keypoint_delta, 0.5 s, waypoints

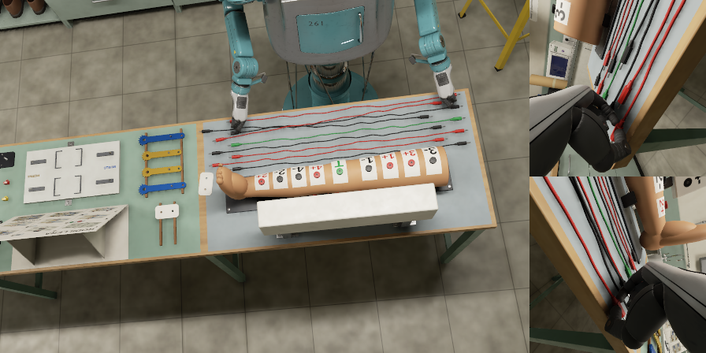R -348 1809 803, -45 89 -9, 7 -7 -100, 1, tips 17 35 105, 18 58 107, 7 44 68. L 410 1809 857, 45 89 2, -7 1 100, 1, tips 18 -35 106, 18 -58 107, 7 -43 68. Base. Camera 1808, -12 94 31, 99 13 0

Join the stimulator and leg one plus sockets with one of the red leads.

R503486501500500497500500506t501505498i501494498m500500496 L497485501501500496500500505t501494498i501505498m500499496
